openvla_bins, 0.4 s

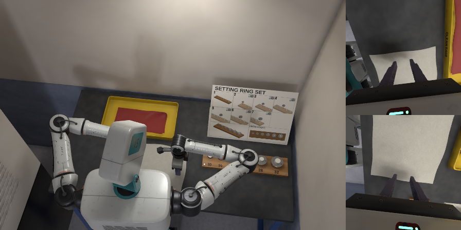R 30 262 1823, 2 54 84, 15 -84 53, 47. L -186 236 1844, 2 54 84, 15 -84 53, 46. Base. Camera 1739, -2 -54 -84

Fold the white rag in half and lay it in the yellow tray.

128 145 154 126 129 130 94 128 144 155 126 129 130 92 128 128 128
